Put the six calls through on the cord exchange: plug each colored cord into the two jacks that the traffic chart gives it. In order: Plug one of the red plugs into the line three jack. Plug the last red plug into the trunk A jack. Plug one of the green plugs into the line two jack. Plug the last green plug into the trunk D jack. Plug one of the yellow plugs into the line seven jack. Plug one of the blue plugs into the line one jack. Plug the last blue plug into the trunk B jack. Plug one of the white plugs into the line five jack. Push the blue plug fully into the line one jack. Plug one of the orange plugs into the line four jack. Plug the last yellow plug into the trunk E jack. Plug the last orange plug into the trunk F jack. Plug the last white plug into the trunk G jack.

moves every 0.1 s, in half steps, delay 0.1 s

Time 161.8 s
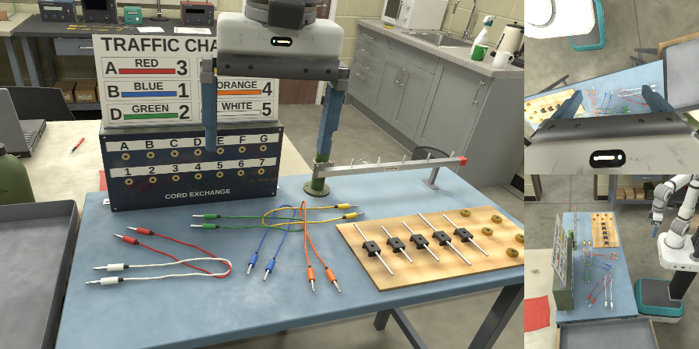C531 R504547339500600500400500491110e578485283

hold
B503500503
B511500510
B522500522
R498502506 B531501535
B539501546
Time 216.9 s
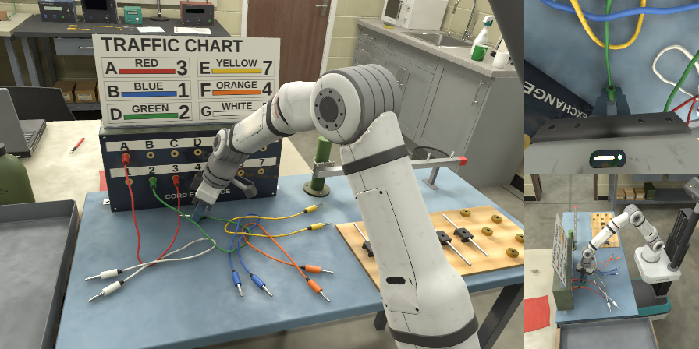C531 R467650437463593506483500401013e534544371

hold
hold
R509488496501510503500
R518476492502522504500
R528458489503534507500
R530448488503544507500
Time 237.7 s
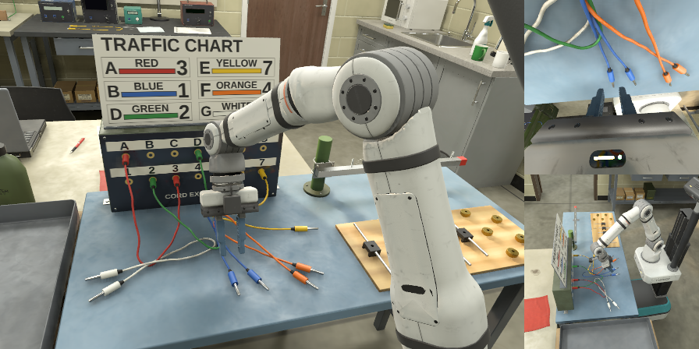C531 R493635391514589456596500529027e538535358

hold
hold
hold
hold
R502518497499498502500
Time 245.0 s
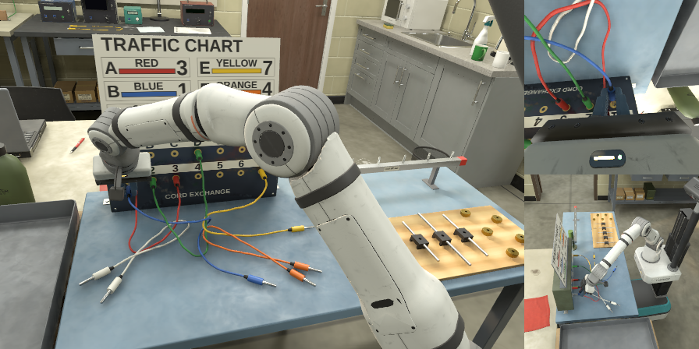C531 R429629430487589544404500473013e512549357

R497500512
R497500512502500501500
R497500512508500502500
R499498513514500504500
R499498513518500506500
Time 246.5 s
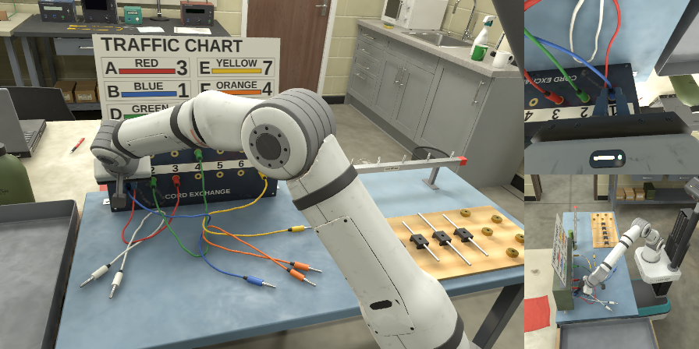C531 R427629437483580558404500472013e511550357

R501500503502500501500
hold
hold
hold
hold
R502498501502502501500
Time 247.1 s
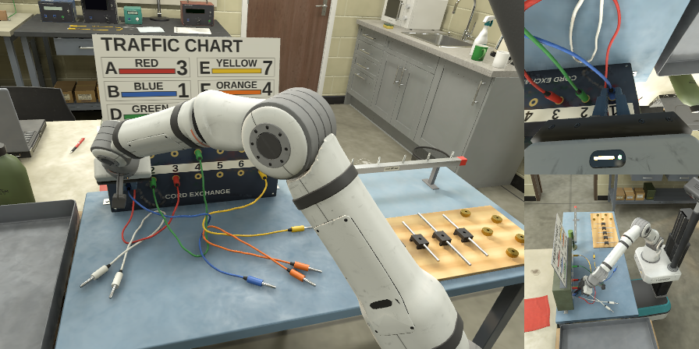C531 R427629437483579558404500472013e511550357

R501498498
hold
R502496497
hold
hold
R501498498500500500500
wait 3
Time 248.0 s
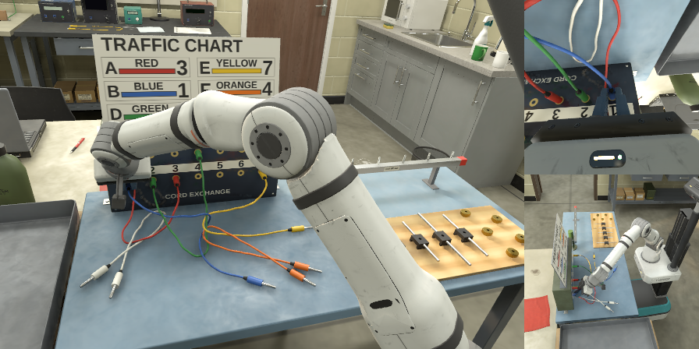C531 R427629437483579559404500472013e511549357

R501498498500500500515
R503494495500500500514
R508482479
R513466459
R521448429
R531430400502502501500
R546432383500512500500
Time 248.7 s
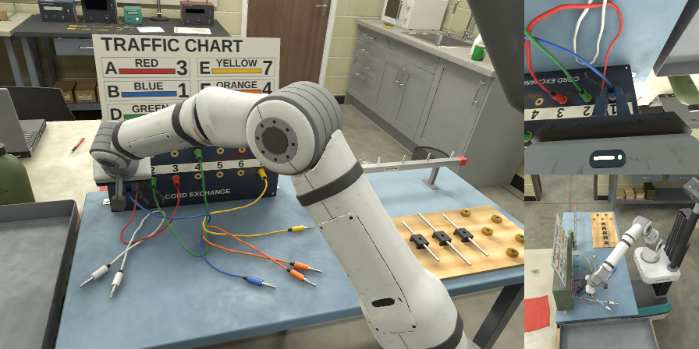C531 R429626431483579559404500472015e515545353

R553468403497524498500
R562492435495540497500
R574500458496554500500
R575510475494560499500
R573514478494562499500
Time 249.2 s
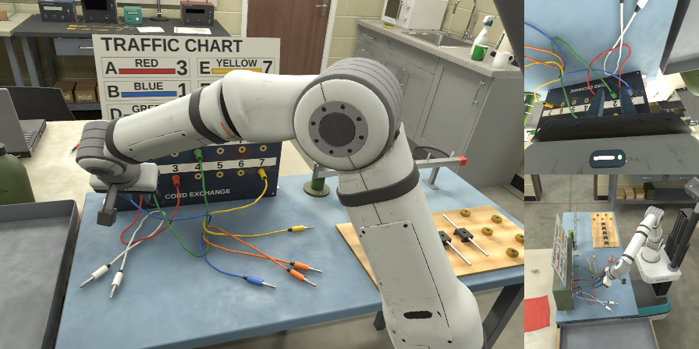C531 R444616409499580560400499499027e524535340

R573516478495562501500
R573518478495562501500
R572516477495562501500
R570516476495562501500
R570516476496562502500
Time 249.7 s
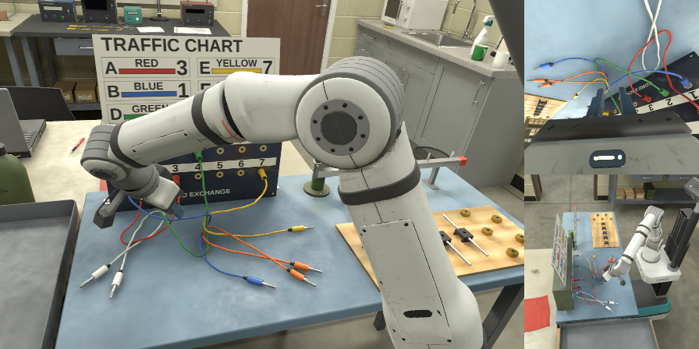C531 R464620403529583548415499553027e525535340

R570518476496562502500
R568516475496560502500
R566516474496560502500
R566516474497560505500
R565516473499560506500
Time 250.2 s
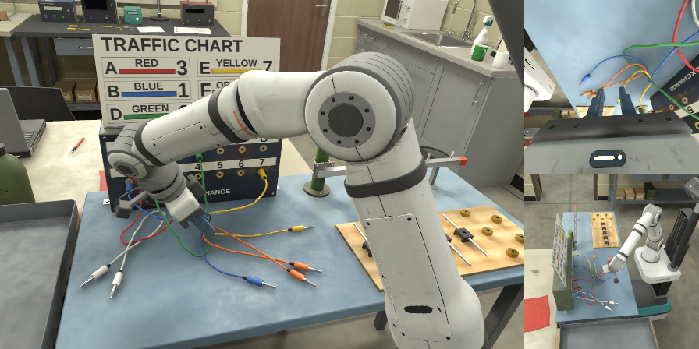C531 R482625396547585522457500590027e528534343

R561516476500558504500
R554518476498552503500
R546522481498546503500
R540524484501540503500
R530526488501532503500
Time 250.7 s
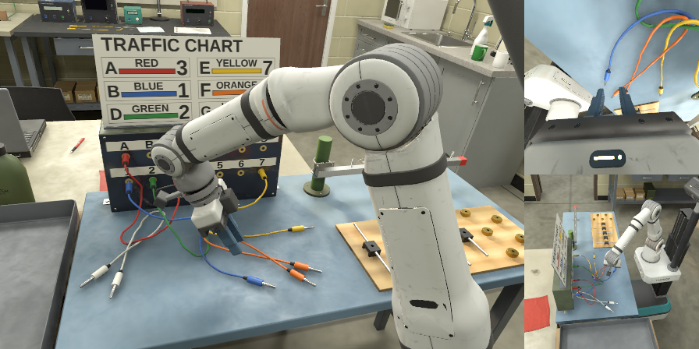C531 R497630390548588497507500600027e535532346

R522526490499524502500
R516524493499518502500
R509520496500512500500
R504510498
hold
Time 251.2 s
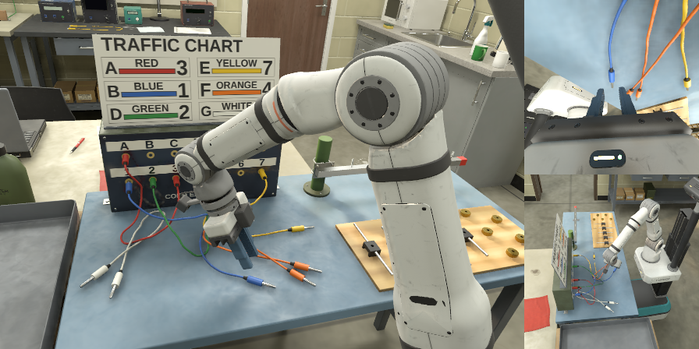C531 R503636388545588486528500596027e536532348

hold
R505518499502502501500
R509536501501504503500
R509544501501506503500
R507542500
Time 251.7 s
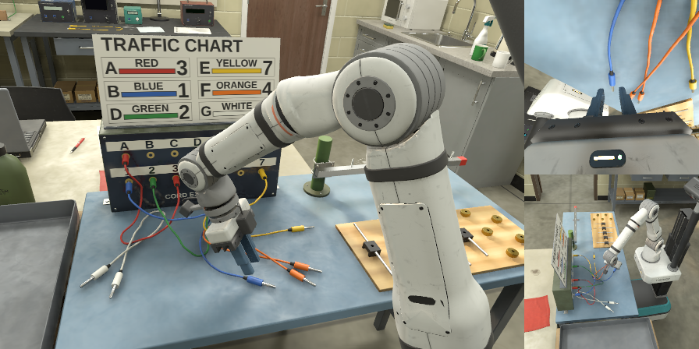C531 R504641387544589486530500595027e536532349

R503534499502502501500
R500526500
R500516500
R501508498
hold
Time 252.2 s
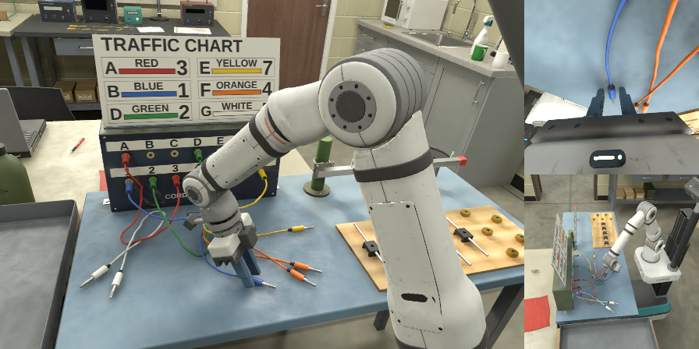C531 R505649387543589486532500595027e533534352

R500502500
R499500502500500500473
hold
R500500500
hold
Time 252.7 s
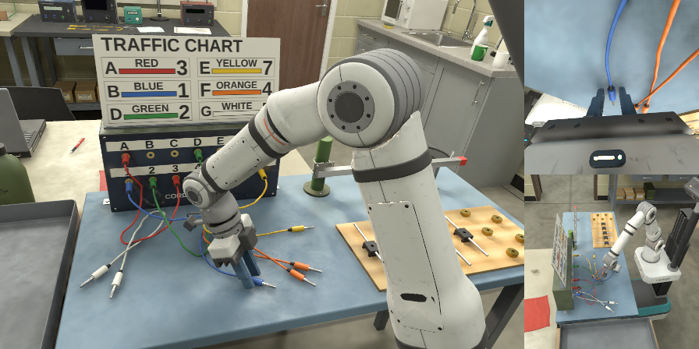C531 R505650387543589486532500595023e533535352

hold
hold
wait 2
R502478501500490500500
R501456503499478502500
R495432509499466502500
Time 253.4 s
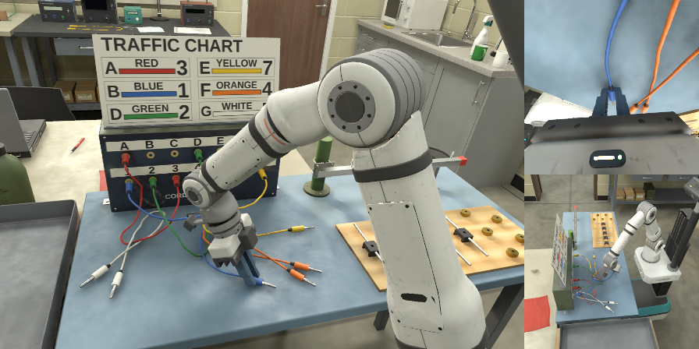C531 R505648388543589487530500596013e533534351

R489420519500456500500
R475414534501448498500
R463414548501444498500
R449416558498444499500
R444420562498444499500
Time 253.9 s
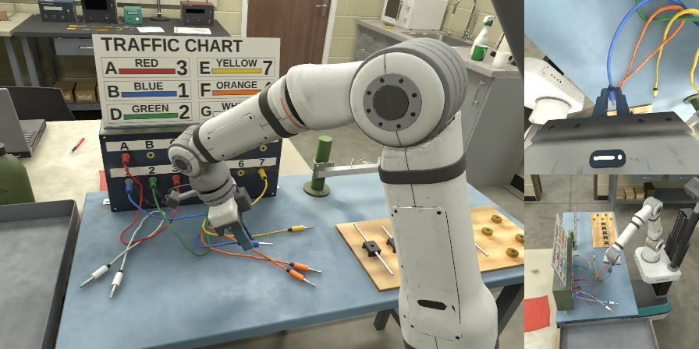C531 R500627394544589506488500599013e539529343

R443426561500442500500
R440434558502442501500
R440446550503442499500
R437458547501442498500
R434468540500442500500
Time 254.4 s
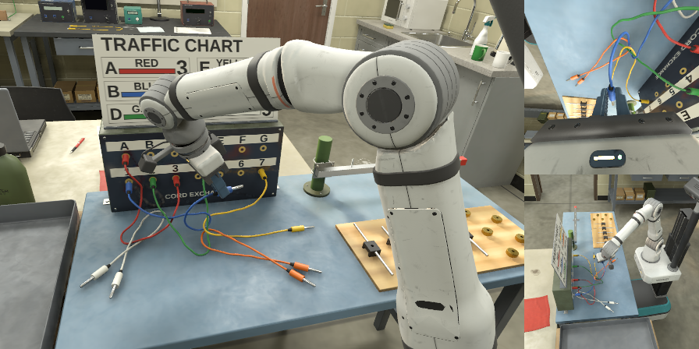C531 R484608410536589527439500579013e537530343

R433476535499442502500
R433486527502442501500
R433494523502442501500
R430500519500442500500
R429504518499444502500
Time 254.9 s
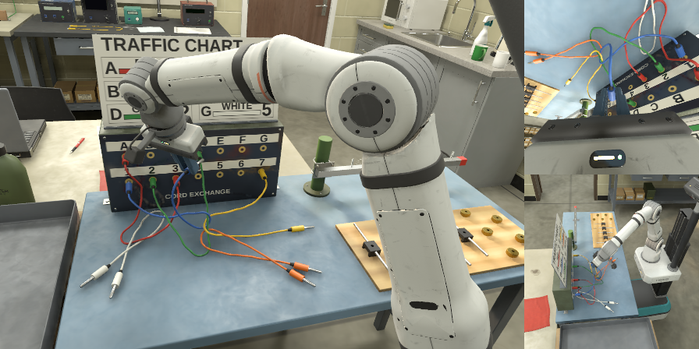C531 R466603419517589542407500536013e533532345

R434506517499446502500
R441508516500450500500
R448512520500458500500
R457520526499464502500
R469526528499472502500
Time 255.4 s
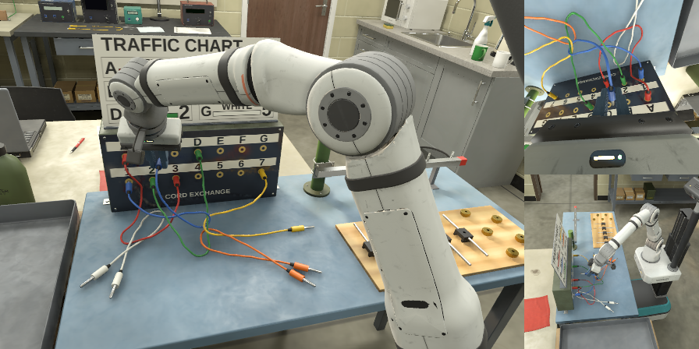C531 R449605424496589545401501489013e528535348

R481526528502480501500
R488522523502488501500
R495514516500494500500
R499506506
hold
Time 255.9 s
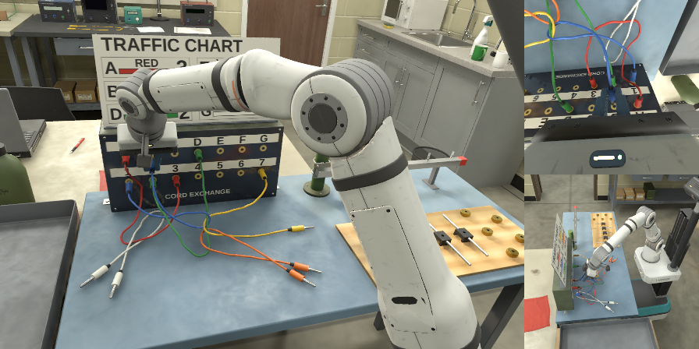C531 R444611430488589543404500473013e525538352

hold
hold
R499500502
R497500505499498502500
R495502509
R497500510
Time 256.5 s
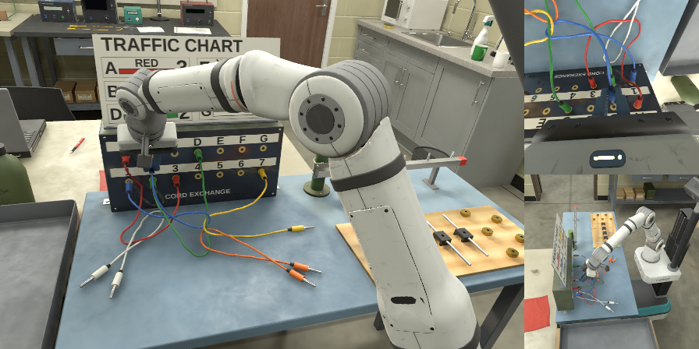C531 R443611431487589543404500472013e525539353

R498500508500498500500
R497500510
R498500511
R498500511
R498500511
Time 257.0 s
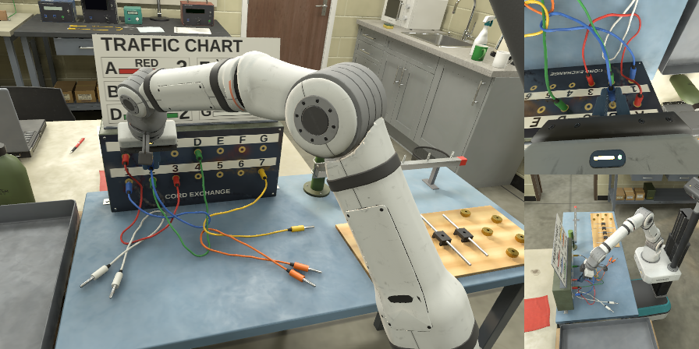C531 R443611434487589543404500471013e524540355

R496500511
R496500511
R496500511
R496502511
R495502513
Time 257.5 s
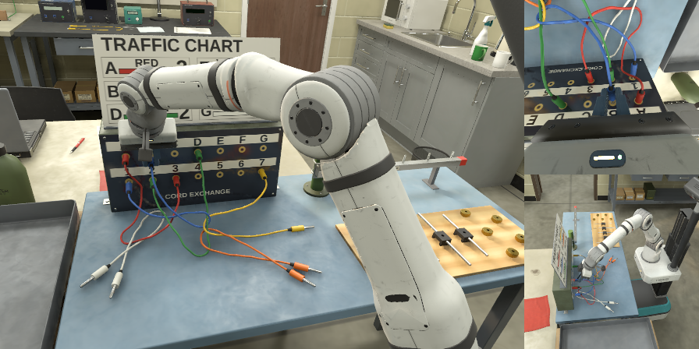C531 R442611436487589543404500471013e523542356

R495502513
R495502513
R495502513
R494502518
R493502519
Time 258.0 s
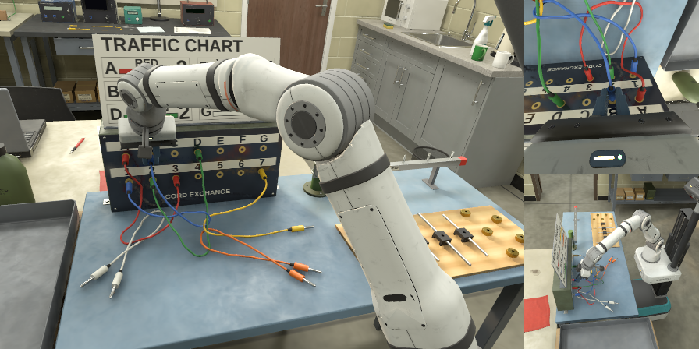C531 R441611438487590542404500471013e521543358

R493502519
R493502519
R493502519
R499502502500500500500
R499502502502500501500
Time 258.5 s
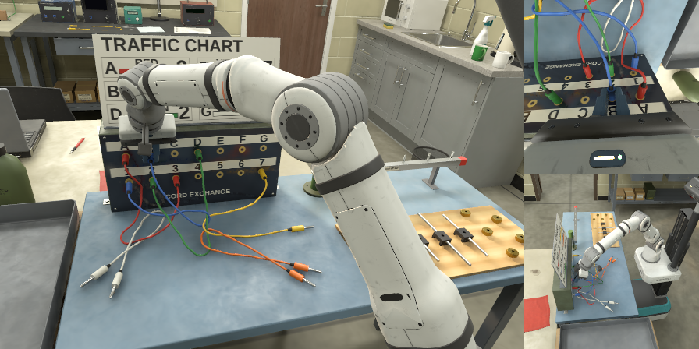C531 R441611440487590542404500471013e520545360

hold
hold
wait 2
R500500500502500501500
R499500497
hold
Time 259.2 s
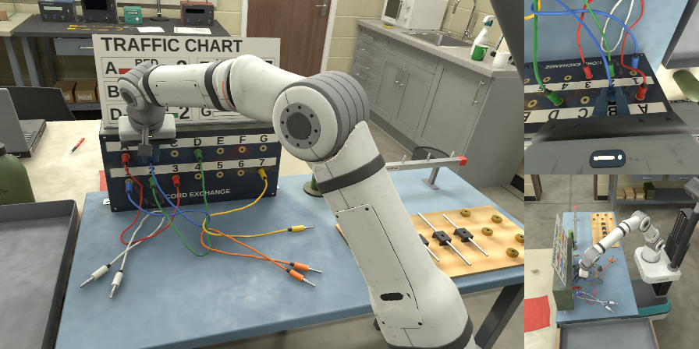C531 R441611440487589543404500471013e521544359

hold
R499500497500500500514
R501498494
R504482481500496500500
R505464468500492500500
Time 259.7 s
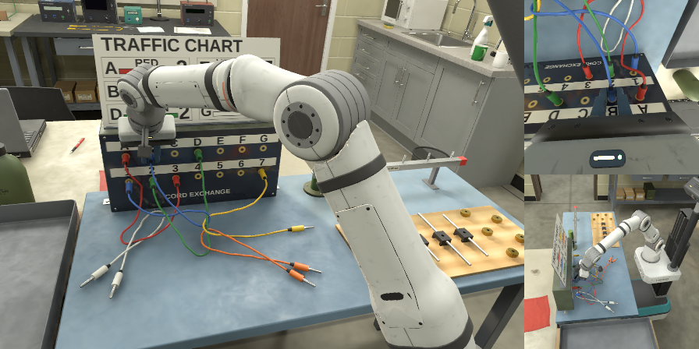C531 R441611440487589543404500471022e521544359

R500462456500476500500
R493472449500458500500
R487486451500446500500
R484496456498440499500
R482506459498438499500
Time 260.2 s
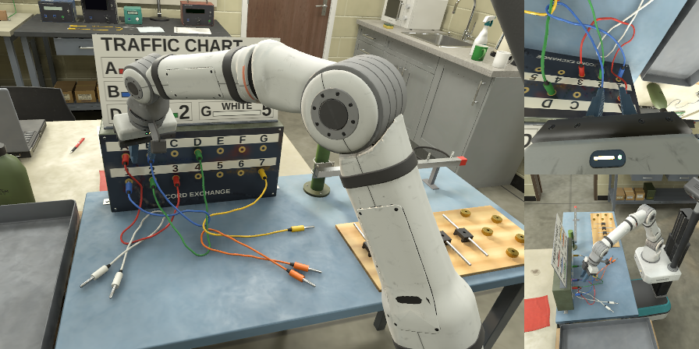C531 R439604427473589537419500441027e528537352

R482512459499438502500
R482516457499438502500
R482520457500438500500
R483524458500438500500
R485526459500438500500
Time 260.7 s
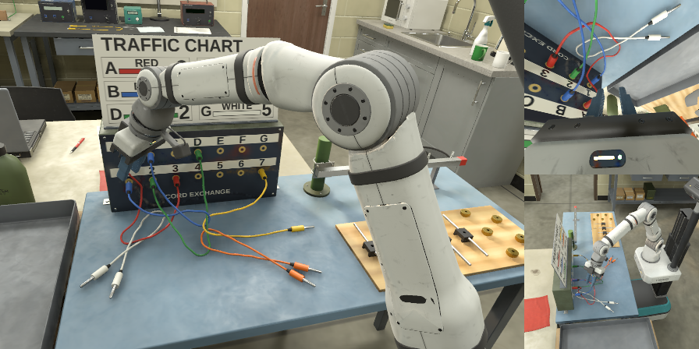C531 R434608416458589516465500406027e531535351

R486528457500438500500
R486530457500438500500
R488532458499438502500
R488534458497438501500
R488534458498438499500
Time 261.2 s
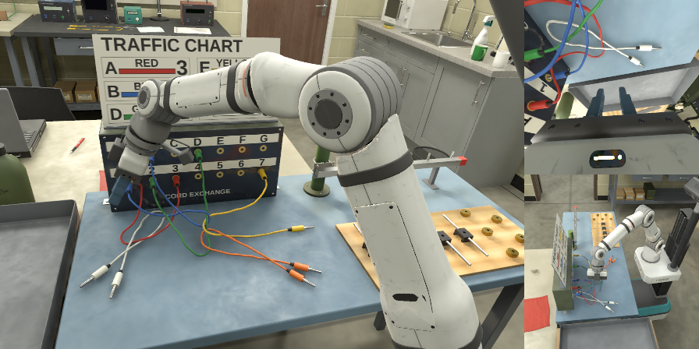C531 R431616405455589490521500402027e528538354

R489534456500438500500
R491532460500442500500
R494530464499446502500
R493526468499452502500
R495522474500458500500
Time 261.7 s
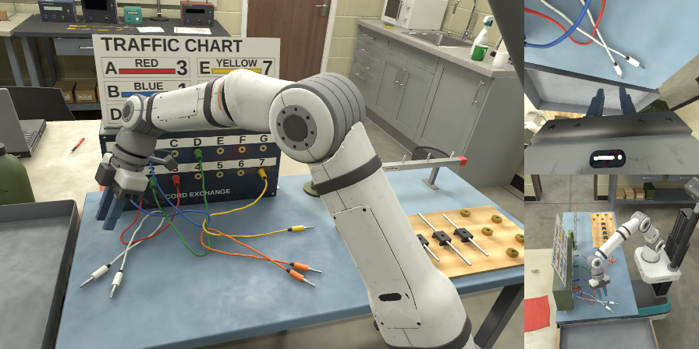C531 R428625394466589468568500427027e520545359

R496516479500468500500
R498512485500474500500
R500506488500482500500
R498504492500488500500
hold
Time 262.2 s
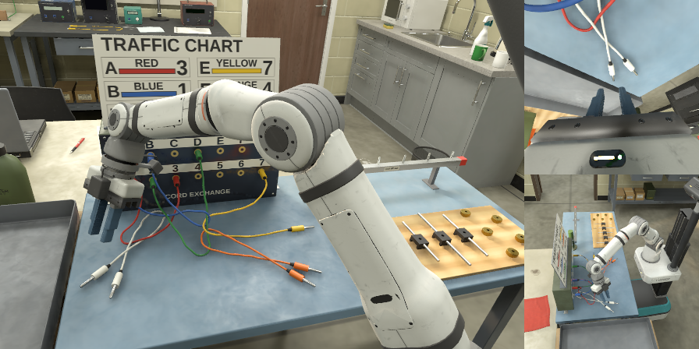C531 R427628390475589461585500447027e514549361

hold
hold
R500518496498498499500
R498540492498494499500
R494558490498494499500
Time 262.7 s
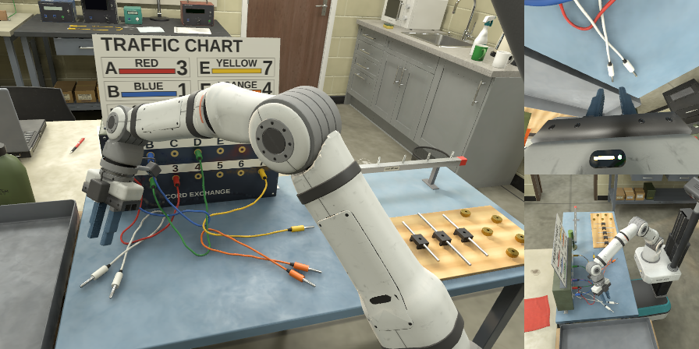C531 R427631389477589460586500449027e513550361

R494560490499494502500
R498558492499494502500
R499550495500496500500
R499538497
R498526499
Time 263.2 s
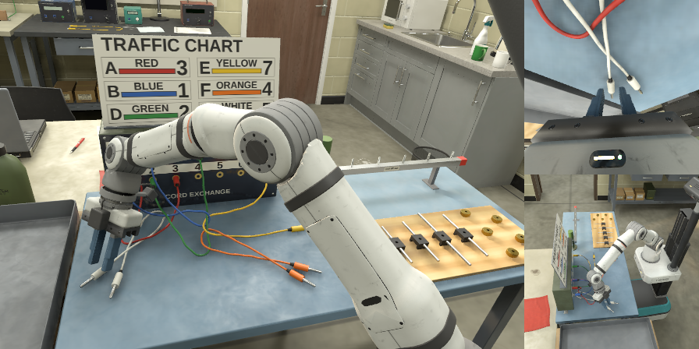C531 R426646387479588458589499453027e509556363

R500516500
R500510500
hold
hold
R500500500500500500473
hold
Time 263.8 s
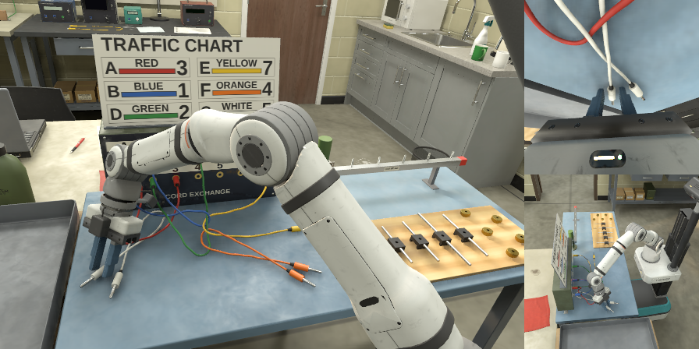C531 R426649387479588458588499453027e507557364

hold
hold
hold
hold
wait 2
R500478500502508501500
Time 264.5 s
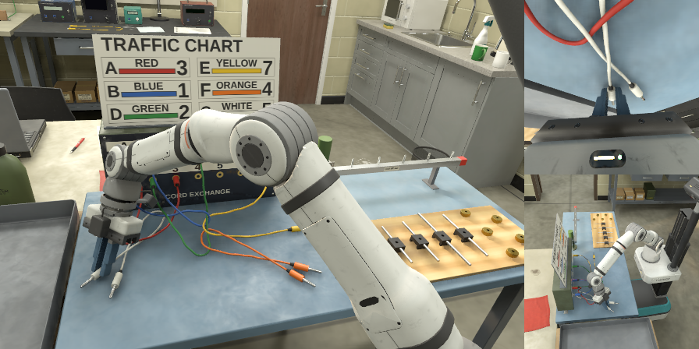C531 R426650387479588458588499453013e507557364

R499452502502520501500
R504428505502532501500
R509418512500542500500
R525420524500550500500
R542428534500554500500
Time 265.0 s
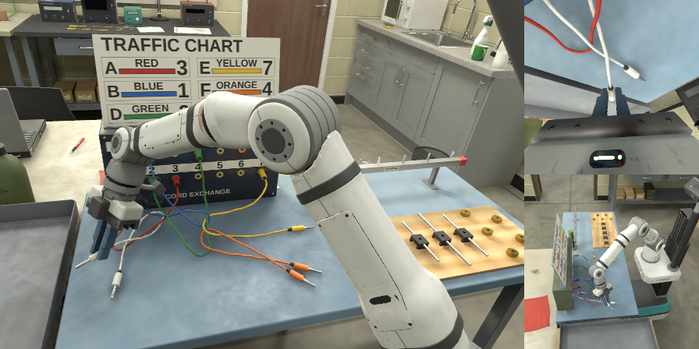C531 R426636388469588465576500435013e515548360

R556440543500556500500
R563448547500556500500
R566452549501558498500
R567454547501558498500
R565458543501556498500
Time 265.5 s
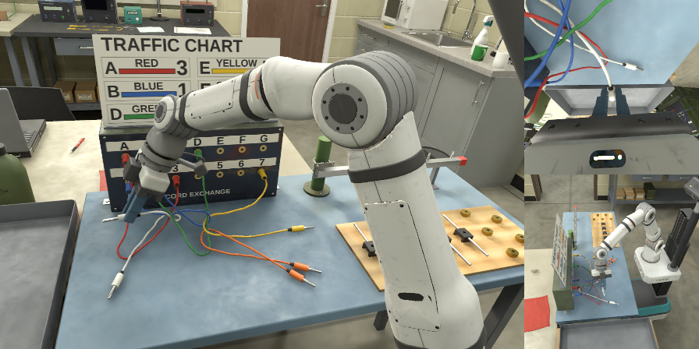C531 R441620399456588485533500406013e533534352

R564464541501556498500
R564470538500558500500
R566476534500558500500
R565486527501558498500
R564494522501558498500
